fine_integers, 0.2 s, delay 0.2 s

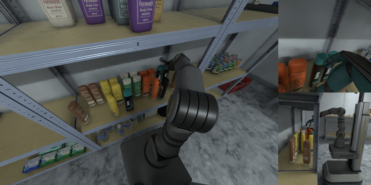R 466 -226 246, 39 30 -87, 65 -76 3, 66, tips 13 0 105, 18 79 105, 3 79 106. Base. Camera 12 129 639, 61 -24 -75, -37 -93 0
46585,-22634,24580,-27204,-10151,-7262,6579,1270,27,10486,1771,7859,10549,312,7872,10560,0,0,0

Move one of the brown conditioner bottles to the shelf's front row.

46211,-31377,24318,-30296,-2531,-7545,6632,1263,38,10484,1789,7871,10558,310,7913,10559,25,-18,-2
